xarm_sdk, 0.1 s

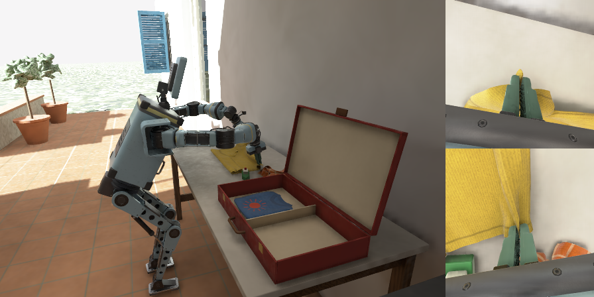R 651 -215 849, 22 -2 -97, 97 0 22, 4. L 715 138 930, 57 0 -82, -2 -100 -1, 4. Base. Camera -64 -1702 1480, 29 90 -31, 95 -32 -3
right.set_servo_cartesian([650.6, -215.0, 848.7, 167.1, 0.9, 89.9])
right.set_gripper_position(30)
left.set_servo_cartesian([714.8, 138.4, 930.2, -179.6, -34.6, -1.2])
left.set_gripper_position(31)
base.move(0.0, 0.0, 0.0)

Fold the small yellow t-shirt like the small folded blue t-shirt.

right.set_servo_cartesian([643.9, -214.1, 852.6, 164.9, 0.9, 89.8])
right.set_gripper_position(0)
left.set_servo_cartesian([686.1, 139.2, 941.1, -179.8, -35.0, -1.0])
left.set_gripper_position(48)
base.move(-0.1, 0.0, 0.0)
